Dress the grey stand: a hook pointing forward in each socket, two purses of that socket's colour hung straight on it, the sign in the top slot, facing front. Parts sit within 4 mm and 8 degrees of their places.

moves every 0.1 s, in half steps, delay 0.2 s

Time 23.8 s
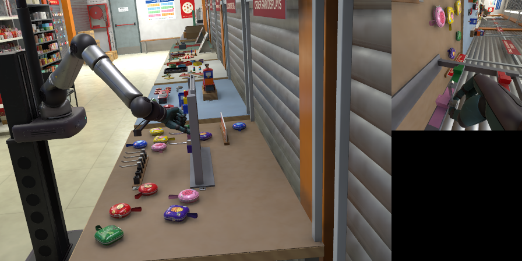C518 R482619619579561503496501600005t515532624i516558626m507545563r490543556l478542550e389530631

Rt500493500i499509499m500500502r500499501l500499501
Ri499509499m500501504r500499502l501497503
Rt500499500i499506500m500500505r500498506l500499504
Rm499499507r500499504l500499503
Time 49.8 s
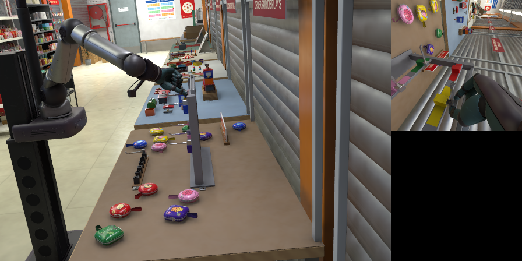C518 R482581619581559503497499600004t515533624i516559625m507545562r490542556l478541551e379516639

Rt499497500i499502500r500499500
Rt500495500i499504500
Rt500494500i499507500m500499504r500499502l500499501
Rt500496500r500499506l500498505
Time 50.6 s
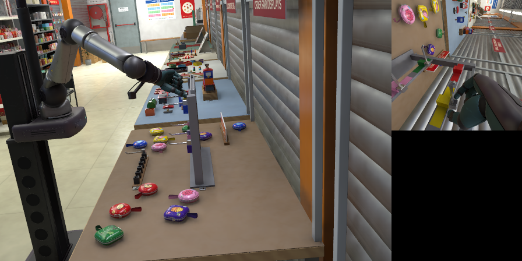C518 R482582619581559503497499600015t515526624i515568626m507544567r490540561l478540555e379516639

Rm500500502r500500502
Rm500500502r500500502l500500502
Rm500500502r500500502
Rm500500502r500500502l500500502
Rr500500502
R497498501t500498500i500501500
R480488500l501500501
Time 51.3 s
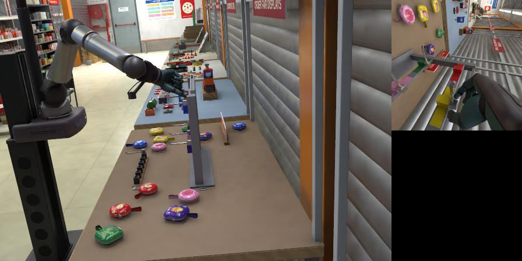C518 R482582619581559503497499600015t515526624i515568626m506544574r490540566l478539559e379516639

R456478500
R425498502
R404534506499502497500
R392574516500502496500
R392596527500500496500
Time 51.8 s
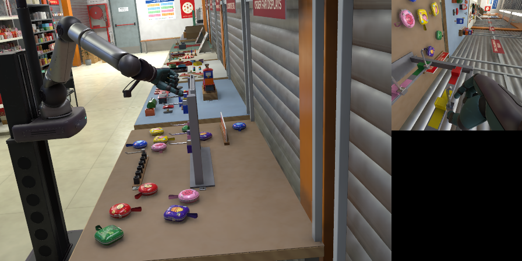C518 R476580619581559503497499600017t515524624i515569626m506544574r490540566l479539559e375513641

R395606539500500496500
R398610549
R401608557499500497500
R403608562499498497500
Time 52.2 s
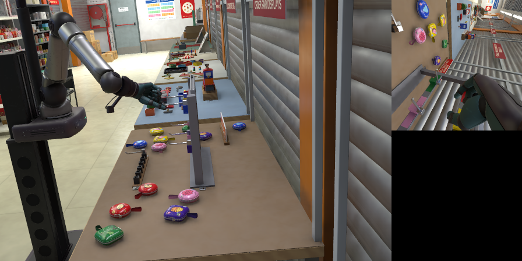C518 R458596623582556502498499600017t515524624i515569626m506544574r490540566l479539559e369509641

R405606568499498497500e500516470
R410606572
R417602571
R427596568
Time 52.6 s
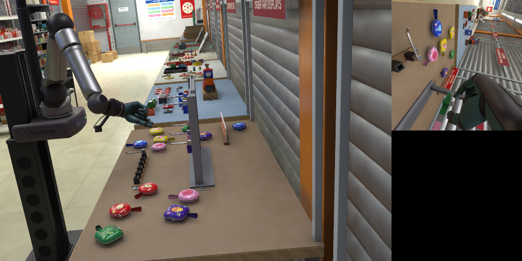C518 R441615634584555502498500600017t515524624i515569626m506544574r490540566l479539559e368510638

R443584556
R462572542
R480546526
hold
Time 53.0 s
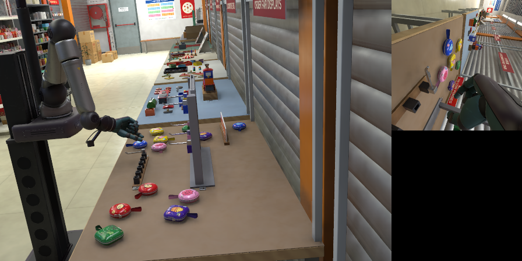C518 R428632645584554502498500600017t515524624i515569626m506544574r490540566l479539559e371516631

R496506505
hold
hold
R506516501
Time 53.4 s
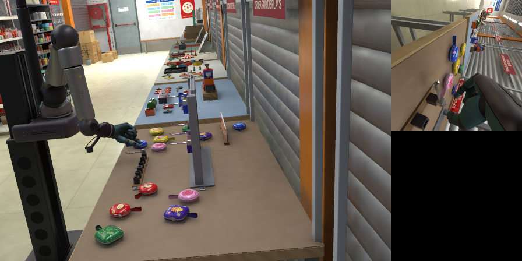C518 R426638649584555502498500600017t515524624i515569626m506544574r490540566l479539559e374520627

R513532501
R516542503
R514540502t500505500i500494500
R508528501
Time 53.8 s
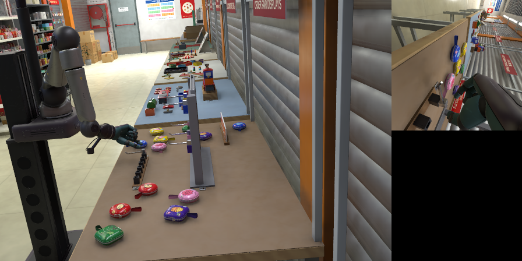C518 R427641649584555502497500600017t515524624i515569626m506544574r490540566l479539559e376523626

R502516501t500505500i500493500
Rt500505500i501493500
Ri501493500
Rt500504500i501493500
